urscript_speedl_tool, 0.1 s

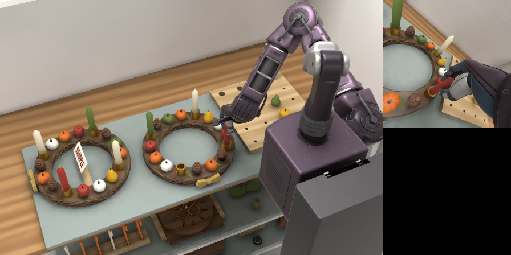R 97 1079 1034, 0 100 0, -23 0 97, 18, tips 13 24 104, 21 54 105, 5 54 105, -9 36 47, -18 35 43. Base. Camera 2074, -1 72 69, 100 1 0

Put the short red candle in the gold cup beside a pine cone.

speedl(in_tool([0.000, 0.000, 0.000, 0.00, 0.00, 0.00]), a=5)
rq_move(154)
set_thumb([0.001, -0.024, 0.000])
set_index([0.000, 0.021, 0.000])
set_middle([0.000, 0.022, 0.000])
set_ring([0.001, -0.017, 0.023])
set_little([-0.003, 0.000, 0.020])
set_base([0.000, 0.000, 0.00])
